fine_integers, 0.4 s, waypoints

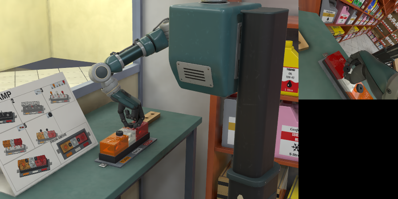R 438 -90 88, 0 -1 -100, -81 -59 0, 18, tips 14 32 123, 24 65 125, 6 64 124, -10 40 63, -21 39 57. Base. Camera -527 954 636, 61 -73 -30, -77 -64 0
43825,-9030,8781,27976,-14204,68,1789,1395,3185,12328,2416,6515,12489,570,6434,12444,-979,3999,6288,-2089,3899,5688,0,0,0

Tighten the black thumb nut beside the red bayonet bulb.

43845,-9136,8864,18221,-25606,34,289,1744,4826,11853,2230,5605,12193,625,5546,12156,-971,4002,5807,-2065,3978,5298,4,-4,-3
